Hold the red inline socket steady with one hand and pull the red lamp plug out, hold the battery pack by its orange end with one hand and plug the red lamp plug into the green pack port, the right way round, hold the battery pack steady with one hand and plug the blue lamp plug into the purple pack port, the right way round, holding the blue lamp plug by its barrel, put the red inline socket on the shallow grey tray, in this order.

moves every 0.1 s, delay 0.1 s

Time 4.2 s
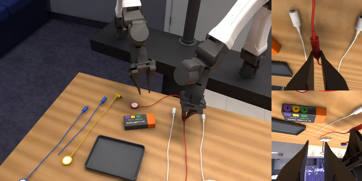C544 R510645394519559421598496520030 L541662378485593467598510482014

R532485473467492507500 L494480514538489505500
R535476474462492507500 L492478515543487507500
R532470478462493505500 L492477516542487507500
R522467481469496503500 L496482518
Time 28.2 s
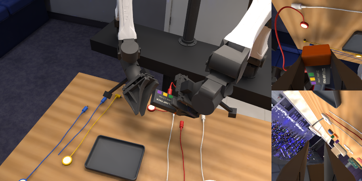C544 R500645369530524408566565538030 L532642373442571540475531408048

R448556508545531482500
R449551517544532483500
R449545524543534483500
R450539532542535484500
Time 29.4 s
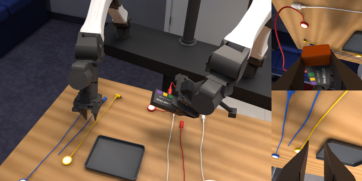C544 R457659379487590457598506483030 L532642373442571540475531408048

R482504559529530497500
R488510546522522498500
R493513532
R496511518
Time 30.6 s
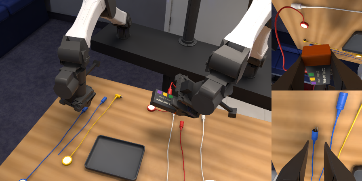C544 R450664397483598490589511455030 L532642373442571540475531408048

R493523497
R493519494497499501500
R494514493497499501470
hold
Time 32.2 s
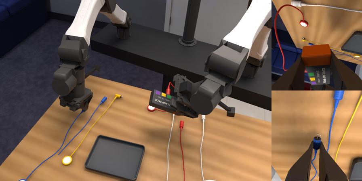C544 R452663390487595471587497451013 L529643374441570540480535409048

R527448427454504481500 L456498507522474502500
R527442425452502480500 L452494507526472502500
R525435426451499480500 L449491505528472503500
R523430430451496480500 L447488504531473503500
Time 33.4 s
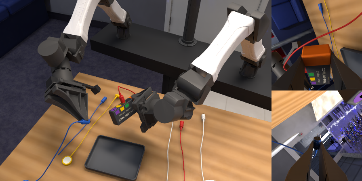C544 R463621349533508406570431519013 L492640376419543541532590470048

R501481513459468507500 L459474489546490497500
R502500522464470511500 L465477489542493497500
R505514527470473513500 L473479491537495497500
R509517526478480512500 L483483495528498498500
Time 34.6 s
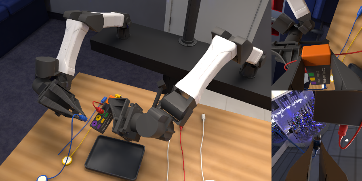C544 R463625355566477428561460568013 L478635371416526547541588524048

R502502501
R506504500499498498500
R509505500497498497500
R512507500497497496500
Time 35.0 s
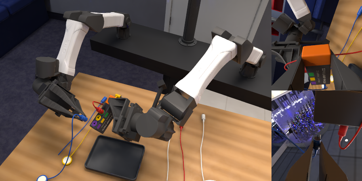C544 R464626355566477429560460569013 L478635371416526548541588524048

R512505502496497496500
R509501502
hold
R502497501
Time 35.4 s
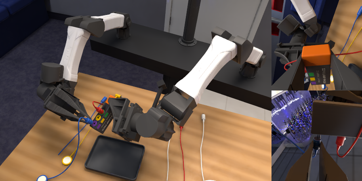C544 R467628356568474431557459572013 L478635371416526548541588524048

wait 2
R500499499
R501501499499501500500
R501503499498502501500
R502504499
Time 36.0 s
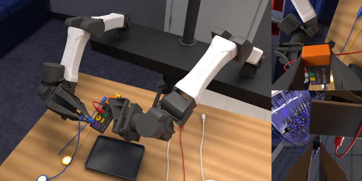C544 R468628356568473432556460572013 L478635371416526548541588524048

R502505500498502501500 L499493502
R503507501500500501500 L499490502498503506500
R504511502502498500500 L498486502496503508500
R507517504505496500500 L498479501493504511500
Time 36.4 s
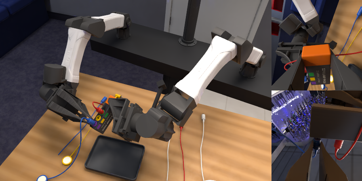C544 R468630356567473431557460572013 L478635371416526548541588525048

R510522506508494500500 L498475501491505513500
R510522506 L498474500491505514500
hold
hold
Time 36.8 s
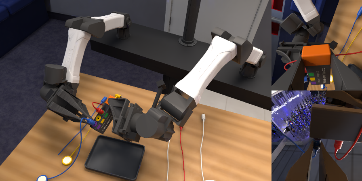C544 R469631356567472431557459571013 L478634371416526547541588525048

R514532510512490501500 L498465501486506519500
R520544515517486501500 L497454501481507524500
R527558521522482501500 L496441500476509530500
R533569527526477502500 L495430500470510536500
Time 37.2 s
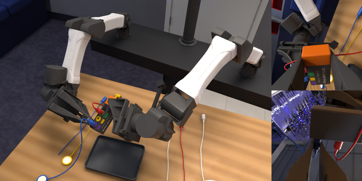C544 R469632356566472431556457571013 L478633371416526547541587525048

R535572531528475503500 L496424500467511539500
R535572533528473504500 L496421501465512542500
R534567534 L497422501465513542500
R533565533525473506500
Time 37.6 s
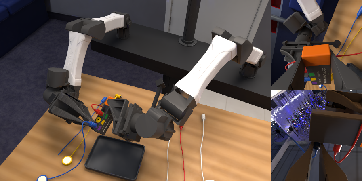C544 R471636356566473430554452569013 L478632370415527546541587525048

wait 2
L497427502
hold
R531559532521474508500 L497430502466513541500
R523542523514480510500 L497447501473511533500
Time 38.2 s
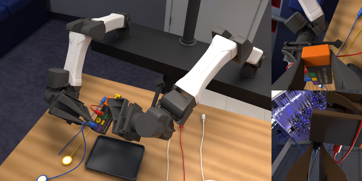C544 R471636356565472429553450569013 L478632370415527546542587526048

R513522514506486511500 L497467500481508524500
R505504508499492511500 L499485502489506516500
R498489503493497510500 L501500505497505508500
R494485501493501508500 L503509508502504502500
R490478497491504505500 L504514509506503498500
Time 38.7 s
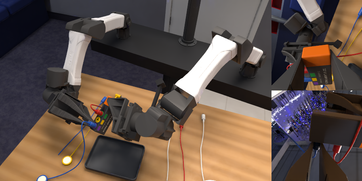C544 R469633356566473430556456570013 L478633371416526547541588525048

R491480496 L505513508507502496500
R494485496 L504510506
R499492498497502500500 L502501503503502500500
R503498500500500499500 L502494502500502503500
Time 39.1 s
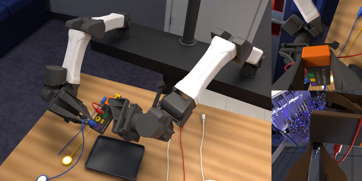C544 R468631356567473431558460571013 L478635371416526548541588525047

R503500501501499499500 L502492501
hold
L501492502499502503500
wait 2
R501497500500500500510
R501497500500500500509
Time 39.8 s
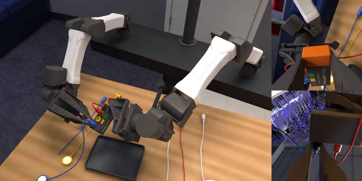C544 R469632356567474431557460571013 L478635371416525548541588525048

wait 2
R499497501
R495498504500500501500
R490500508501500503500
R482502515502499505500 L500494504498502502500
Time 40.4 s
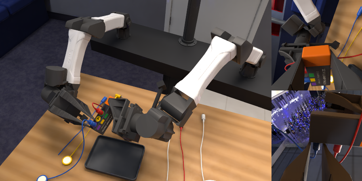C544 R468632356567474431557459571022 L478635371416525548541588525048

R474502521503499507500 L500495506495501501500
R468499523504498506500 L498498511487501499500
R467493522505497504518 L497502516479500496500
R470484518 L498509520469501493500
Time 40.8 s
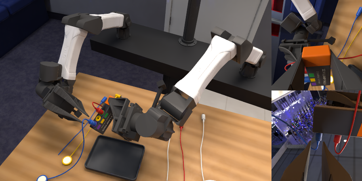C544 R460632362567479429560460569022 L478635373416528547541589521048

R475477514 L502519521462503490500
R484470509504497500500 L508527519458505487500
R494468505 L515532515456508484500
R504467499502499499500 L523534511456512482500
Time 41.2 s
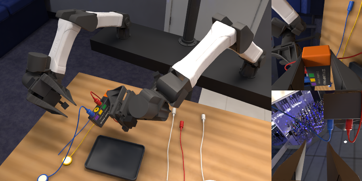C544 R452626365568481430560460569040 L478638381420547537548587492048

R512467494501500499500 L529534508457515481500
R520466491500501499500 L534534504459519479500
R525465488 L538534500461521478500
R530465487 L541531496462524478500
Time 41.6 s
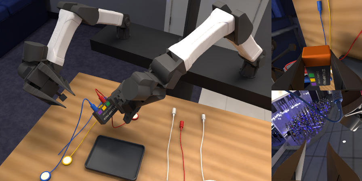C544 R456615364570481431559460570040 L483647385434571524557569455048

R533468486 L543527493464526478500
R532474487 L544524491466528477500
R527481488502504499500 L543524489468530476500
R517489491 L542521487471531476500
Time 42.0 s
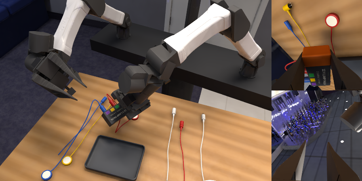C544 R466605362570480431559461571040 L494655385454588512554538425048

R509495493502503499500 L540518485474530476500
R501498496 L535514485479526479500
L528509486484521483500
L519504489489515488500
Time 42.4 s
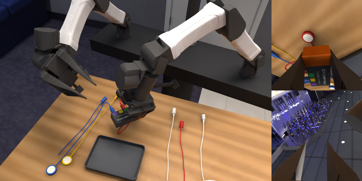C544 R470604360569481430559460570040 L503661382474597499537509408048

L511502492
hold
hold
hold
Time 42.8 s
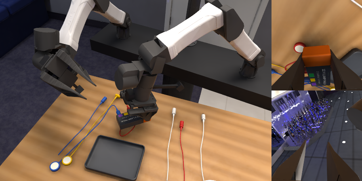C544 R470604360569481430559459569040 L507661380481598495529501404048

hold
R504497493 L501503496499501502500
R511495487 L502506494499501504500
R516491481500502500500 L507512492
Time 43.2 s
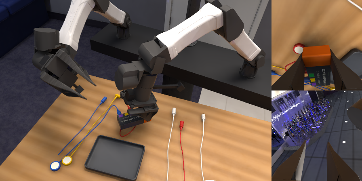C544 R471603360569481430559459570040 L508662380482598495529500404048

R520492478 L508515490
R516496481 L505519491
R509499486 L501521493499502505500
L496518495499502504500
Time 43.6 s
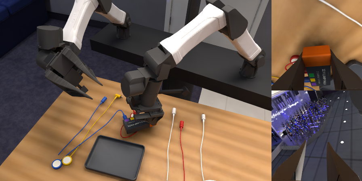C544 R477599355569480431559461571040 L513668379484599496529501404048

L493513496
hold
hold
L495505498
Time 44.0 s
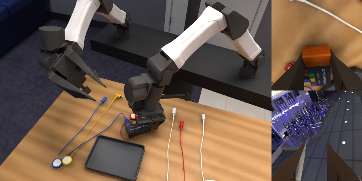C544 R478599354568481430560460569040 L514672378482598495529501404048

hold
L495504498500501502514
hold
L495503499
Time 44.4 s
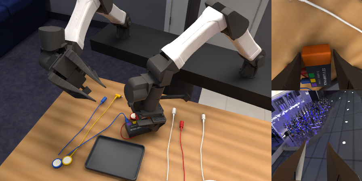C544 R478599354568481430560460569040 L513672378481598495529501404062

hold
L497500500
L500494501
L503486502500500500500
L510475504499496499500
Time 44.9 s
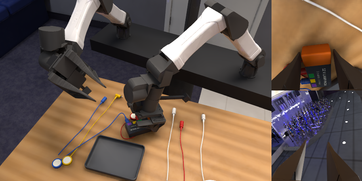C544 R478599354568481430560460569040 L513672378481598495529501404062

L517467506497490498500
L524469507493480499500
L528475508489470501468
L530483508486462504500
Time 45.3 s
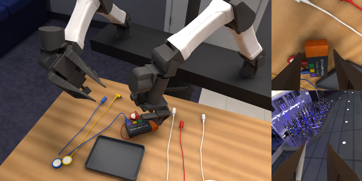C544 R477599354568481430560460569040 L519663381482598489539497408051

L528489506483457508500
L527493504481454512500
L527495503480452516500
L526496502480452519500
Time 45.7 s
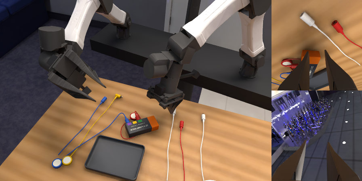C544 R477599354568481430560460569040 L531661386486594470569488429030

L526497499480454521500
L521500493481459521500
L515505488484465519500
L506509484488475515500
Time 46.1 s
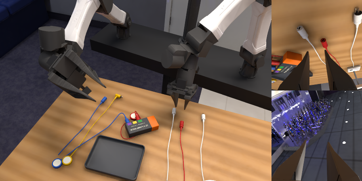C544 R477599354568481430560460569040 L541662388488587452592491461030

L498510483
L493506486
L492503489
hold
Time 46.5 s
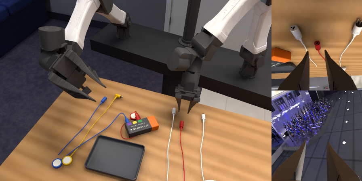C544 R478599354568481430560460569040 L542665384488583446596497473030

hold
L497503495499499501500
L497506493500501501500
L497512488501501501500
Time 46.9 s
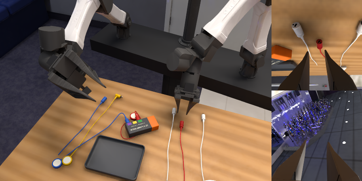C544 R477599354568481430560460569040 L541666383487583445596497474030

L495515484501502501500
L494517484
L492516485
L492512488
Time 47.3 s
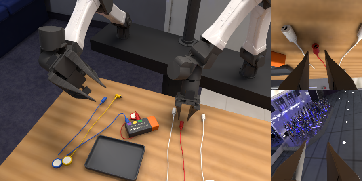C544 R477599354568481430560460569040 L541671379489584446596497474030

L492509491499502503470
L493505494
L495503497500501502500
hold
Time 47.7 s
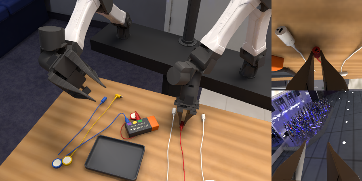C544 R477599354568481430560460569040 L540673377487583446596497473013

hold
L495496498500501501500
L493490498501503500500
L483485493503510498500
L472484488505518496500
L457486479506528495500
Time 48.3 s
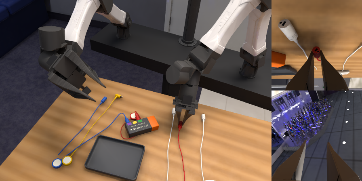C544 R477599354568481430560460569040 L537670375485583446596499471013

L445492473506537494500
L439496469504543494500
L437499466503547495500
L440500466501549496500
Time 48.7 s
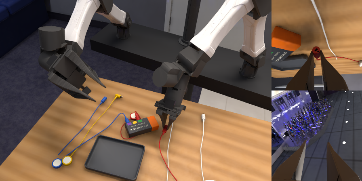C544 R477599354568481430560460569040 L519665365472584454584498445013

L443501466498550497500
L447501470496550498500
L452502473495548499500
L462503481495541500500
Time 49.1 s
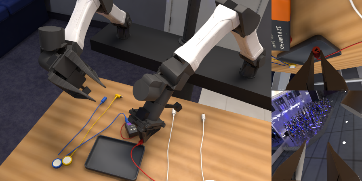C544 R477599354568481430560460569040 L499664352455582465554495416013

L474504488496533500500
L487505497
hold
hold
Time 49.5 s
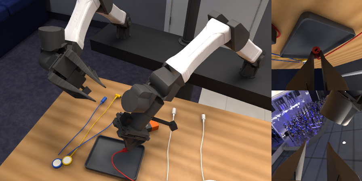C544 R477599354568481430560460569040 L490664347445580475528490405013

hold
hold
L501504502
L500505500500501500500
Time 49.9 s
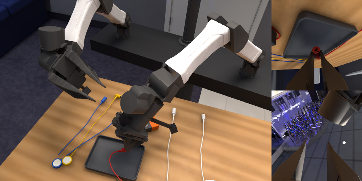C544 R477599354568481430560460569040 L490664347444580477525490404013

L498506499
L497510498499501501500
L497514498
L496517498
L496518498
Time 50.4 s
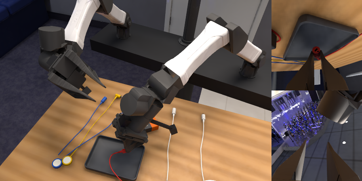C544 R477599354568481430560460569040 L490667347445580478525490404013

L496515498
L496511498
L496507498
hold
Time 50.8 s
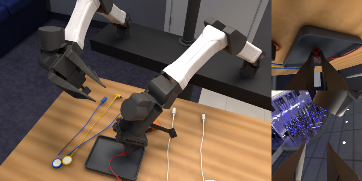C544 R477599354568481430560460569040 L490671347445580478525490404013

hold
hold
L498502499499501501513
hold
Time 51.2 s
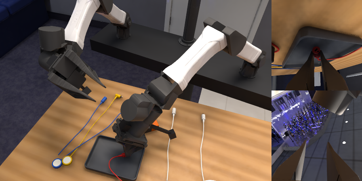C544 R477599354568481430560460569040 L490671347444580477525490404013

hold
hold
hold
L501496500
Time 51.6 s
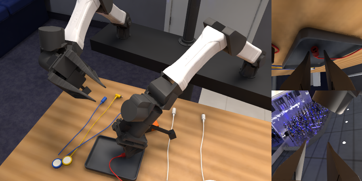C544 R477599354568481430560460569040 L490671347444580477525490404026

L504490501
L508477504500501500500
L510461505500502499500
L510447505
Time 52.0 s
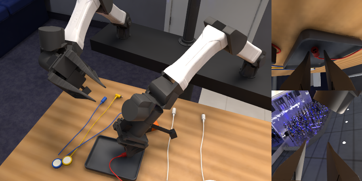C544 R477599354568481430560460569040 L491669347444579477525489404026

L510441505502502498524
L509447506
L510460508503501497500
L511479510
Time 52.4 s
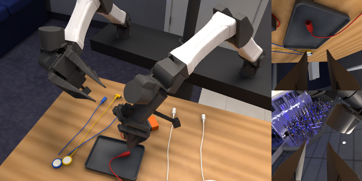C544 R477599354568481430560460569040 L491651346442577475525488404050

hold
hold
hold
hold
